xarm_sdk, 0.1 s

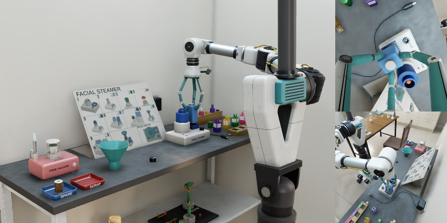R 681 -301 153, 0 -1 -100, -56 83 0, 40, tips 0 -24 199, 22 13 199, -25 15 199. Camera -630 1038 533, 73 -65 -21, -67 -74 0
arm.set_servo_cartesian([681.4, -301.1, 152.6, -179.9, -0.3, -146.0])
arm.set_gripper_position(194)
arm.move_thumb(0.0, -24.2, 198.6)
arm.move_index(21.6, 13.2, 198.6)
arm.move_middle(-25.2, 15.2, 199.2)

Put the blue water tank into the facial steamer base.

arm.set_servo_cartesian([680.7, -301.3, 151.1, -180.1, 0.1, -146.0])
arm.set_gripper_position(122)
arm.move_thumb(-1.0, -5.2, 192.6)
arm.move_index(-0.5, -0.6, 190.2)
arm.move_middle(0.8, -4.7, 188.2)
